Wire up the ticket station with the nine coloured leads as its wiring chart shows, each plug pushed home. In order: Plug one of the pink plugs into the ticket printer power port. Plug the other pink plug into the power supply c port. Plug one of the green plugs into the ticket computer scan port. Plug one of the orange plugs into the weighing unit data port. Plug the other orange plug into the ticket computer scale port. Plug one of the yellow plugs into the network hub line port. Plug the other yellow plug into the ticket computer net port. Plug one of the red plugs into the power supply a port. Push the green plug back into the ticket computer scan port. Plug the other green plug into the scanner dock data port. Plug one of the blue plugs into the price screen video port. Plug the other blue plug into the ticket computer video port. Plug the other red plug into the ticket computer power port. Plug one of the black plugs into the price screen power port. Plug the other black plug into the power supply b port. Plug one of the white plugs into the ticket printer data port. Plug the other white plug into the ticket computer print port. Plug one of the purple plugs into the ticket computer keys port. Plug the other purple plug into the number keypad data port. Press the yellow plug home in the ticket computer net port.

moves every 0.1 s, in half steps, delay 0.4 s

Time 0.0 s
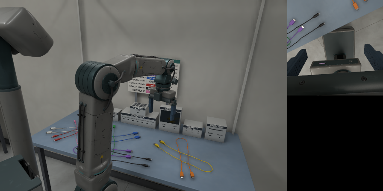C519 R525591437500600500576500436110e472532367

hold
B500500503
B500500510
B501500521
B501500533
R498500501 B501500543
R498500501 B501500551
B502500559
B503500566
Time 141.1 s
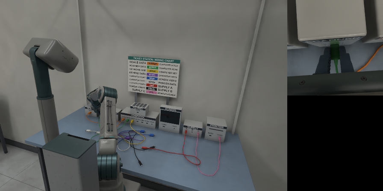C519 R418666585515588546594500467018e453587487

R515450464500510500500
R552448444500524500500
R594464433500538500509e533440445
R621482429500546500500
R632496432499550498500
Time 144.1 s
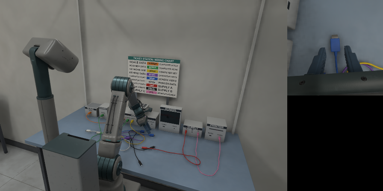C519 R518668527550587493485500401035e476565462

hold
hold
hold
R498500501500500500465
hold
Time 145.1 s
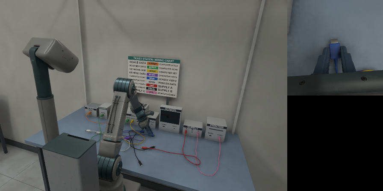C519 R521674527549587492484500401020e479567465

R506434501500488500500
R517416503501468502500
R529424505500448500500
R536442507500436500500
R534460508500434500500
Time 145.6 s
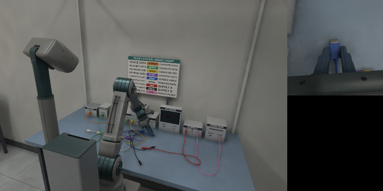C519 R522670527550586493486500401020e479566464

R533478510500432500500
R530488506500432500500
R530500506501432502500
R530512506501432502500
R529524507500434500500
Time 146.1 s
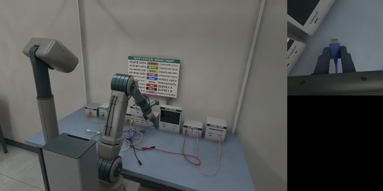C519 R529654529547586518535500406020e479558448

R527532508500438500500
R525536512500446500500
R523538516500456500500
R516536521500472500500
R510530519
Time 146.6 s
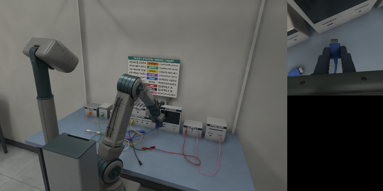C519 R537656530529587541582500443020e488557440

R503516512
R501504504
hold
hold
hold
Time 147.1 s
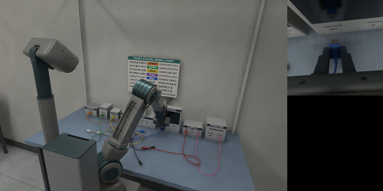C519 R541665535517587547594500466020e505564440

hold
hold
hold
R506498513500498500500e516510502
R510496527
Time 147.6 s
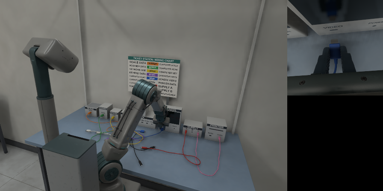C519 R541665535517587547594500466020e505564441

R512498528498498501500
R509500525
R509500521
R508500523
hold
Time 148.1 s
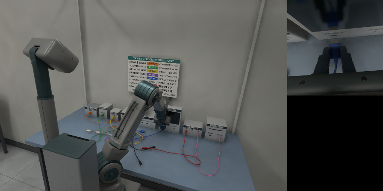C519 R543665538516587547594500467020e507565441

R506500516
hold
hold
R502500503
R499500496
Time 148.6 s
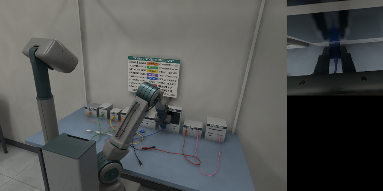C519 R544665542516588546595500467020e509568444

hold
hold
hold
hold
R498498497500500500510
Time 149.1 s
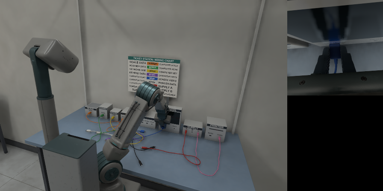C519 R544665542516587547595500467020e509567444

hold
hold
hold
R497490495
R488466482500506500500
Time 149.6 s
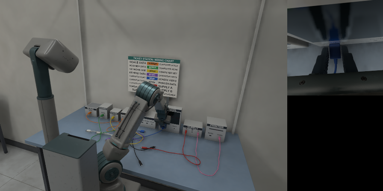C519 R544665541516587547594500467030e509567444

R473450474500518500500
R455456482500538500500
R439474495500552500505
R435486503499560498500
R437494506499562498500
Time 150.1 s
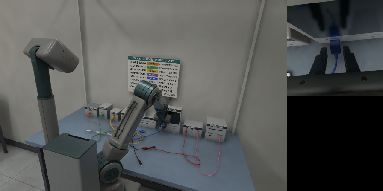C519 R542660539518587547593500464030e506565442

R435500507499566498500
R431500508500570500500e453508541
R426500508502572499500e463514546
R426502508501572497500
R426504508499568498500
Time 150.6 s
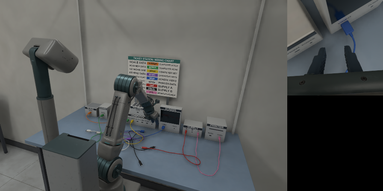C519 R527655538537587533566500425035e483559446

R430506506500564500500
R440518504500554500500
R453534502500540500500
R472540502500524500500
R488536501500512500500
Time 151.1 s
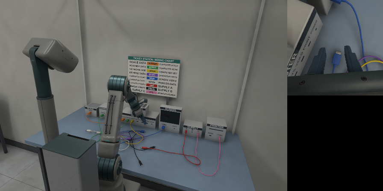C519 R507656540550587505509500400035e473562459

R498524501
hold
hold
hold
R509514496500502500500
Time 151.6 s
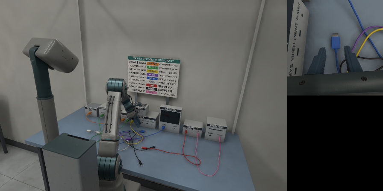C519 R499664540549587491483500402035e468569469

R517526493500506500500
R522534493500506500500
R521534496500504500500
R517528496
R511520498
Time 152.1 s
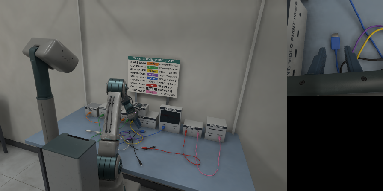C519 R500666540549587491482500402035e468569470

R503512498
R502506499
hold
hold
R500498500500500500465
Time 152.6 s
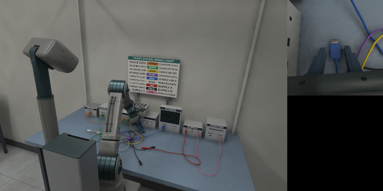C519 R504674539549586489479500402035e470572473

hold
hold
hold
hold
hold
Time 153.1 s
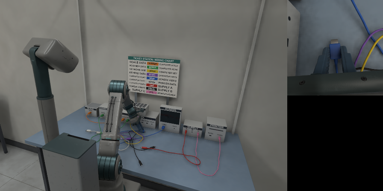C519 R504674539549586489479500402020e470572473

R500468500500494500500
R499438503500484500500
R497438507501464502500
R496462512500444500500
R497482514500434500500
R494492513500432500500
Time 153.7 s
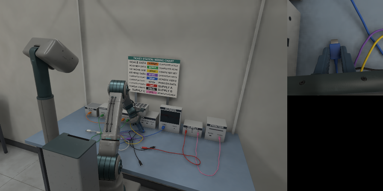C519 R504672539549586490481500402020e470571472

R493498514501432502500
R493498514501434502500
R490498514500434500500
R489498512498432501500
R489498512498434501500
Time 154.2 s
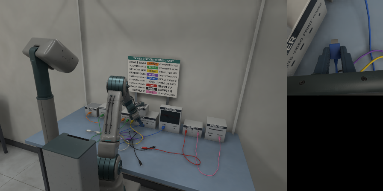C519 R503662542548586514528500404020e471563460

R491500511501438502500
R492504513501446502500
R494508513500456500500
R500516514500472500500
R503520515500484500500
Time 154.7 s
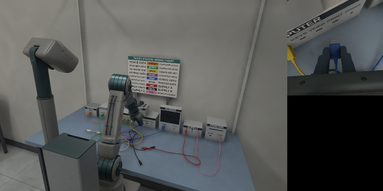C519 R501662545532587538578500437020e476559452

R501514512
R501504504500498500500e514504503
R500500500e511502498
Re504502499
hold
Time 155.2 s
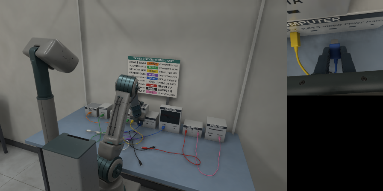C519 R500665549517587547594500466020e484561451

hold
hold
hold
hold
hold
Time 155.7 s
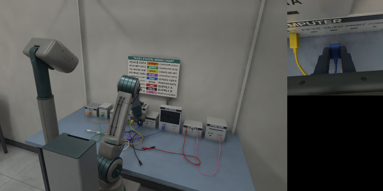C519 R500665549516587547594500467020e486561452

R506498513500498500500
R510498527
R513498530
R509498525
R509500521
R508500523
hold
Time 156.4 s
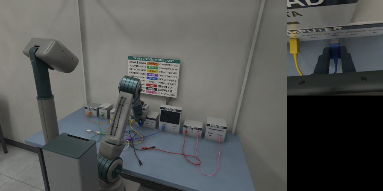C519 R501665553516587547595500468020e487563453

hold
hold
R501498502
R499498496
R498498494
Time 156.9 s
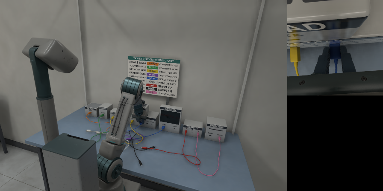C519 R502665556516587546595500468020e489565456

hold
hold
R499498496498500501510
hold
hold
R496482486500498500500
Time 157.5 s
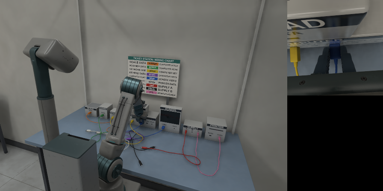C519 R502665556516586548595500468020e489564456

R491458468496496501500
R491438436488484503500e495468431
R491434410477470505497
R491436388467458508500
R490438377458450506500
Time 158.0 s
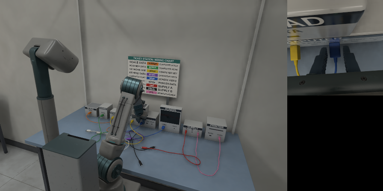C519 R502664555515587547595500469030e489563454

R494444372456446503500
R498446370454444499500
R501452372458442494500
R509458379466438492500
R516478394481434493500
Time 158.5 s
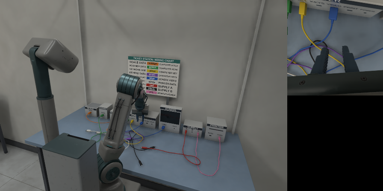C519 R500648531502596529600499496027e487556434

R523500415497432502500
R528522441511434512500
R531536463520438520500
R529546478524442529500
R529552486523444535500
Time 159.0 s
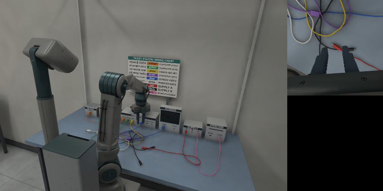C519 R501637500501600499588499548027e470551422

R526556488522448536500
R523558487517452537500
R518558488511458531500
R515560490507468524500
R508552494505480516500
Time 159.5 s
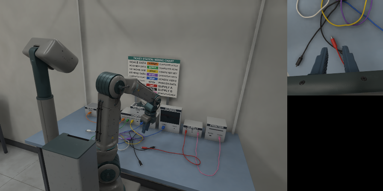C519 R509647490478597511549501587027e473551421

R502542496e551520505
R502526499
R500510500499500498500
hold
hold
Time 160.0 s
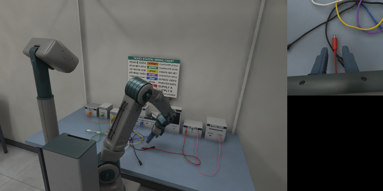C519 R513662487451587509518500598027e500558425

R499500498500500500493
R488502501501502497500
R477506505499504496500
R471506507498504494500
R471508507497504492500
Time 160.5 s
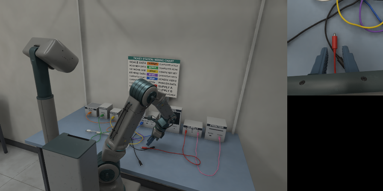C519 R513665487451587508517500599027e504559425

R472508504499506491500
R472508504499506491500
R474512505498504494500
R479516504499502496500
R488524501501502497500
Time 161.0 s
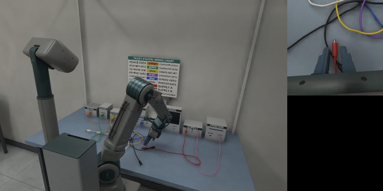C519 R508666488455589509520500598020e499558426

R497526499
R511524498
R518518495
R524508493
R523502495
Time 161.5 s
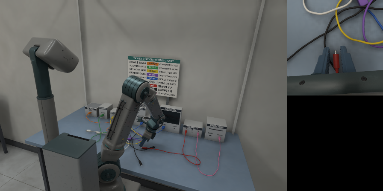C519 R502670489460591510523500597020e496557427

R517500496
hold
hold
R500500500500500500480
hold
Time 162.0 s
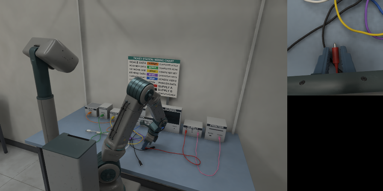C519 R507674488460591510524500597020e501559428

hold
hold
hold
hold
hold
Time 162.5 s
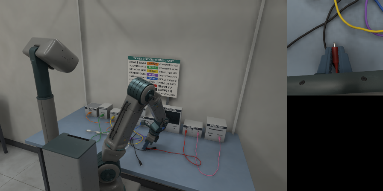C519 R508674488460591510524500597012e501559427

R500500500500500500516
hold
hold
hold
R503496501
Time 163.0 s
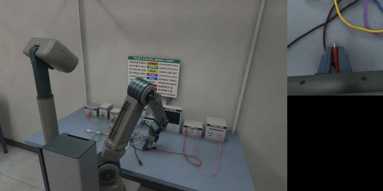C519 R508674488460591510524500597012e501559427

R512478497502500506500
R524456493502500513500
R527452494503500515500
R521462496502500511500
R511478498502500506500
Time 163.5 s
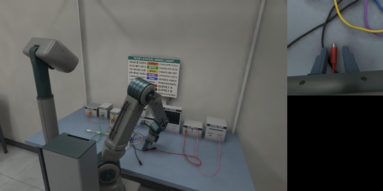C519 R508674488460591510524500597028e501559427

hold
R500500500
hold
hold
hold
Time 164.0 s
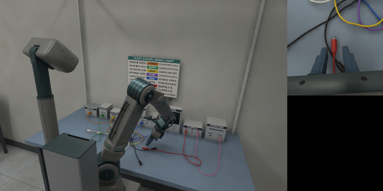C519 R513664487452587512524500597028e501558424

R488506503500502500493
R474510505500506500500
R468512507500508500500
R468512507500506500500
R471514507500506500500
R474518505500506500500
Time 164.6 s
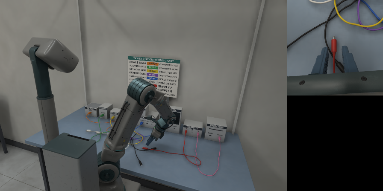C519 R512665487451587512524500597021e501558424

R484524501
R494530499500502500500
R508528497
R516520495
R523510492
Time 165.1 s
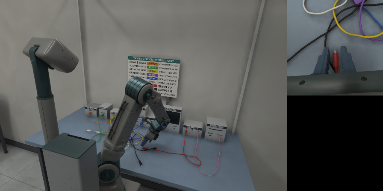C519 R504668489452587515530500595021e499558425

R523504492
R518502495
R511502498
hold
hold
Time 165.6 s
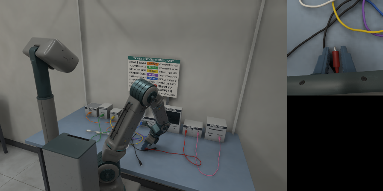C519 R506674488452586515531500595021e504560426

R502502499500500500480
hold
hold
R501502502
hold
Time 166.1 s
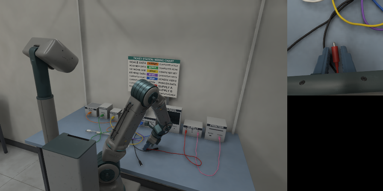C519 R509674487452586515531500595021e505560426

hold
R501472502501500497500
R502442511501504497500
R506422534500520500500
R513422566501538502500
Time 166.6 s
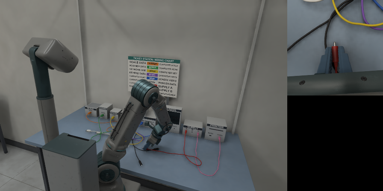C519 R509674487452586515531501595012e505560426

R518440589501550502500
R517462599501558502500
R520480599501562502500
R520488592500562500500
R517494584502562499500
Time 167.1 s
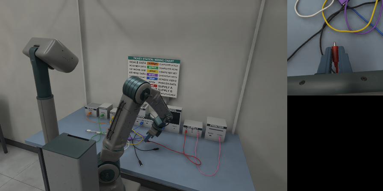C519 R510660494455587522544500590012e496556424

R515498577502564499500
R513500566502564499500
R510504556502562499500
R508510545502562499500
R505514540502562499500
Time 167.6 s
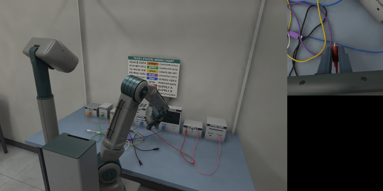C519 R515654518472586542584501555012e494556429

R504520538501558497500
R507526539501554497500
R508534541502542499500
R509540539500528500500
R511536531500514500500
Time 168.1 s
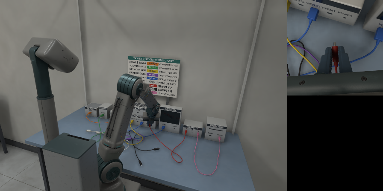C519 R517656532499586552600501501012e488556436

R509528521
R506514508
hold
hold
hold
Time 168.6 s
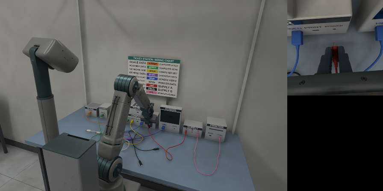C519 R519664543515585550595500470012e483560449

hold
hold
hold
hold
R504498517497502499500
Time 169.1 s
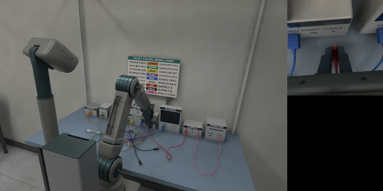C519 R519666544516585550595500469012e484561451

R508496531497504499500
R509498532
R509500525
R509498521
R508500523
